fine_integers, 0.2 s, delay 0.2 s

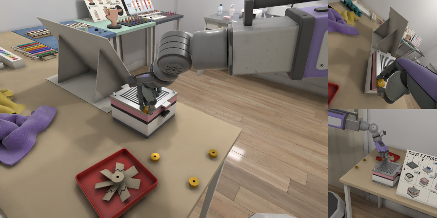R 670 126 876, 0 0 -100, 85 -53 0, 15, tips 10 31 121, 25 59 122, 7 63 123, -8 29 66, -17 31 57. Base. Camera 391 517 1216, 40 -71 -58, -85 -52 5
66958,12623,87588,-27470,-15242,-37,1487,988,3145,12106,2505,5926,12203,658,6338,12258,-813,2864,6618,-1665,3063,5714,0,0,0

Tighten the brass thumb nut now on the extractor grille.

66845,12517,87577,-27991,-14277,-15,25,2220,5749,11002,2179,4808,11856,543,4717,11514,-810,2859,6254,-1631,3101,5746,-11,-8,-1
